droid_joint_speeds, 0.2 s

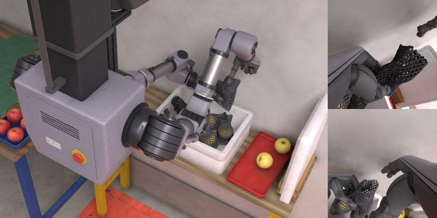R joints 46 -9 94 -5 -109 12, 616 -197 323, -9 17 -98, 99 -11 -11, 96, tips 15 -12 123, 26 106 124, 5 106 125, -11 40 66, -27 37 60. L joints 52 -17 33 66 -68 9, 609 -163 196, -49 -86 -12, -85 45 25, 6, tips 15 -34 124, 21 -54 125, 5 -55 125, -11 -40 65, -27 -38 59. Torso joints 518. Base. Camera -654 -622 1376, 63 36 -69, 52 -85 3

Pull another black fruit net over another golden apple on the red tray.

[-0.16, 0.00, 0.06, 0.03, 0.09, 0.24, 0.00, 0.000, 0.000, 0.000, 0.000, 0.000, 0.000, 0.000, 0.000, 0.000, 0.000, 0.000, 0.000, 0.000, 0.000, 0.000, 0.11, 0.00, -0.10, -0.18, 0.01, -0.47, 0.95, 0.000, 0.000, 0.000, 0.000, 0.000, 0.000, 0.000, 0.000, 0.000, 0.000, 0.000, 0.000, 0.000, 0.000, 0.000, 0.000, 0.000, 0.000, 0.00]
